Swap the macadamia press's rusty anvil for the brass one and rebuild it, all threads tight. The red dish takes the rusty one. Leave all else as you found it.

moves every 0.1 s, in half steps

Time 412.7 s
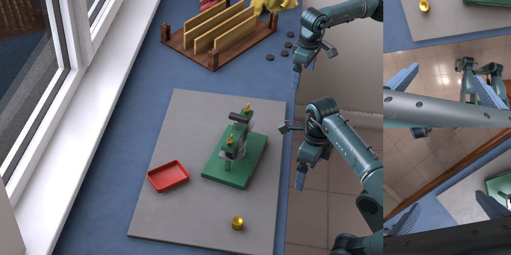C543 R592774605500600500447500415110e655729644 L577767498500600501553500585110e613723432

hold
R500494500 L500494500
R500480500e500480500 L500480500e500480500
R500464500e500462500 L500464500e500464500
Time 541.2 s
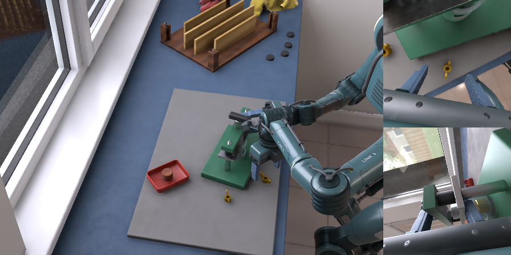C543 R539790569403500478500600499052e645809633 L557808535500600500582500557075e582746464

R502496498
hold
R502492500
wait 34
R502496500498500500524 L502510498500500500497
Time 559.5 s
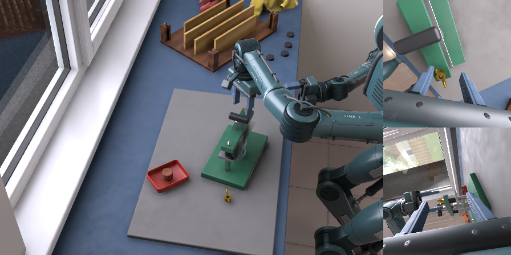C543 R571790599403501477501600499076e678799664 L540780577500600500445500584052e568729507

L477502504
L506500503
L531500495500498500500
L538504492500494500500
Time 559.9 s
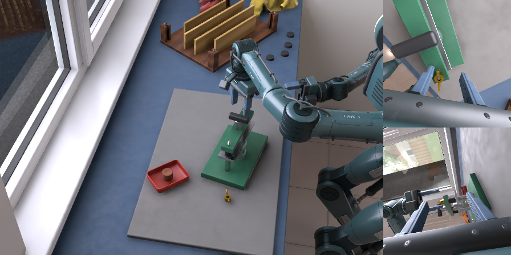C543 R571790599403501477501600499076e678799664 L540780577500600500445500584052e568730507

L527508494500494500500
L512512498500494500500
L504514501500494500500
hold
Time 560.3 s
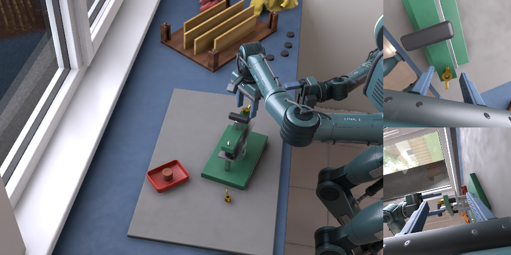C543 R571790599403501477501600499076e678799664 L544782576500600500441500581052e568731505

hold
L500500500
hold
L500500500500500500460
L500500500500500500460
L500500500500500500460
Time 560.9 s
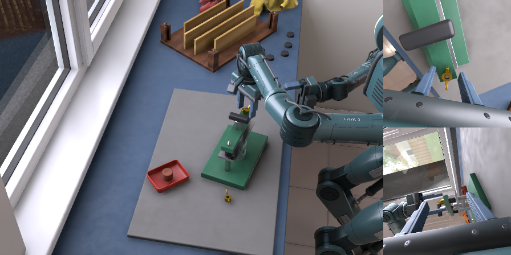C543 R571790599403501477501600499076e678799664 L544783576500600500441500581041e568731505

L500500500500500500460
hold
hold
hold
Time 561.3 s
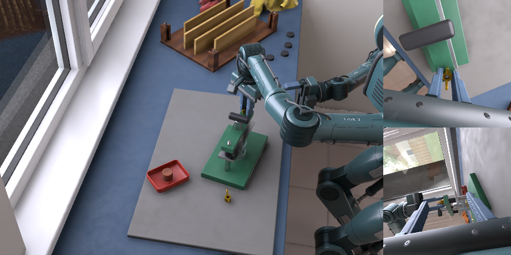C543 R571790599403501477501600499076e678799664 L544783576500600500441500581018e568731505

hold
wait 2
L500500500500514500500
L500500500500532500500e500496500
L500500500500556500500
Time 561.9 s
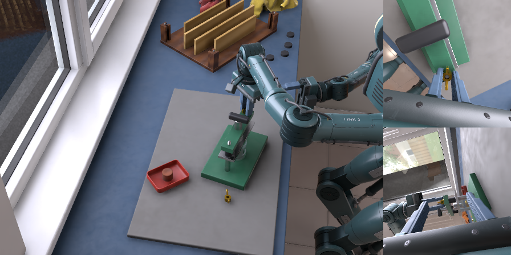C543 R571790599403501477501600499076e678799664 L544783576500600500450500587018e568731505

L500500500500576500500
L500500500502590500500
L500500498502596500500e501498496
L500500498502598500500
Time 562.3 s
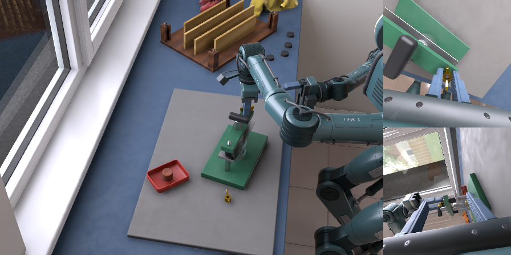C543 R571790599403501477501600499076e678799664 L544783576500600500509500600018e568731505

L500500498502600500500
L500500498502600500500
L500500498502600500500e501498494
L501500496502598500500
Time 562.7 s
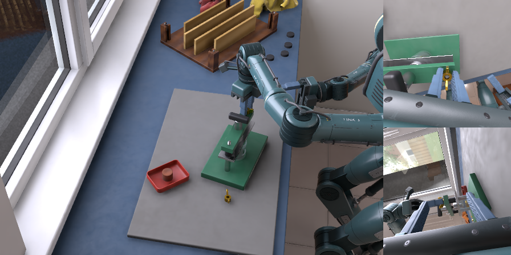C543 R571790599403501477501600499076e678800664 L544783577500600499573501568018e568731505

L499500496502596500500
L499500496502592500500
L499500496500584500500
L499500496500564500500
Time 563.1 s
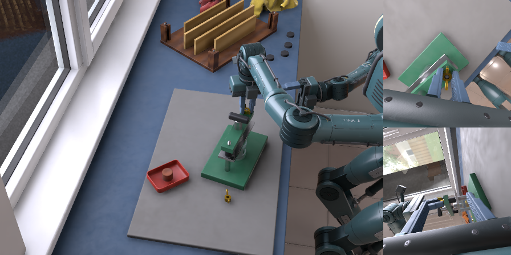C543 R571790599403501477501600499076e678800664 L544783577500600500600500509018e568732505

L499500496500542500500
L497500495500522500500e501492496
hold
hold
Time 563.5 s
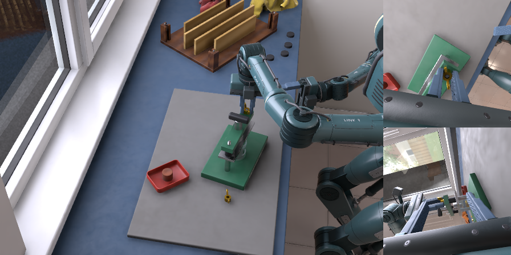C543 R571790599403501477501600499076e678799664 L544783576500600500599500489017e568732505

hold
L498500498500512500500
L498500498500528500500
L498500498500546500500
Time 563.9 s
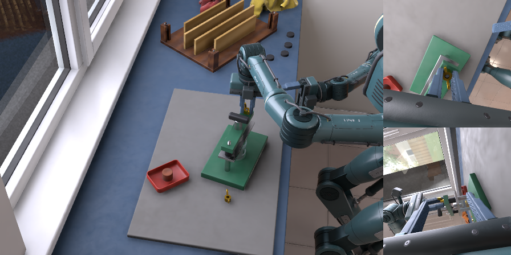C543 R571790599403501477501600499076e678800664 L544783576500600500599500484017e568732505

L498500498500556500500
L498500498500552500500
L498500500500538502500
L498500500500522502500
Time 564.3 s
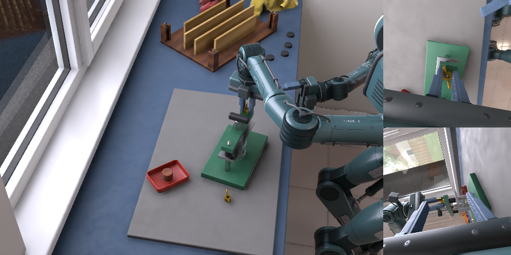C543 R571790599403501477501600499076e678800664 L544783576500600500587500451017e568733505

L498500500500512500500
hold
hold
L498500500500504500523
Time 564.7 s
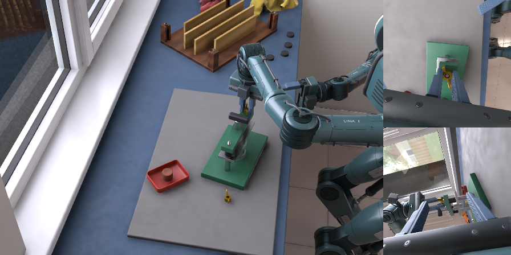C543 R571790599403501477501600499076e678800664 L544783576500600500586500448017e568733505

hold
hold
hold
hold
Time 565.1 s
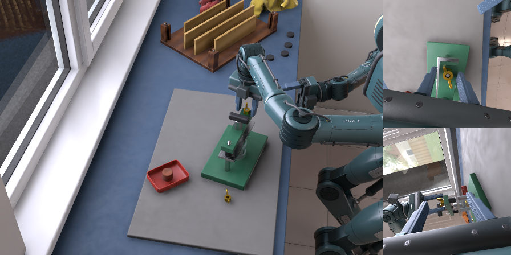C543 R571790599403501477501600499076e678800664 L544783576500600500585500447040e568733505

hold
L500498500
L500488500
L500474498
L499452496
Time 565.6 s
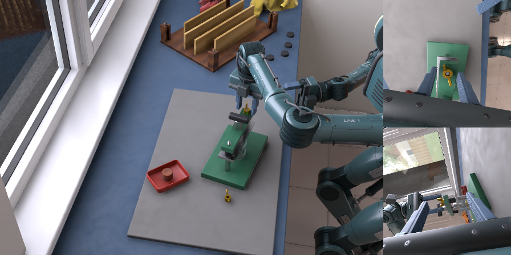C543 R571790599403501477501600499076e678800664 L544780576500600500585500447040e568732505

L496436489500496500500e503464494
L491440468500488500500e504466478
L485454445500478500500e507474455
L479476419500470500500
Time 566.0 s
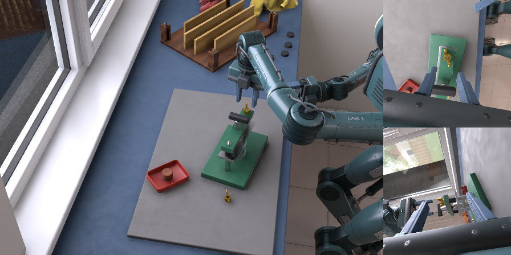C543 R571790599403501477501600499076e678799664 L542769570500600500589500454040e569725500

L475492407500464500500
L474498398500462500500
L472500398498462500500
L472500398498462500500
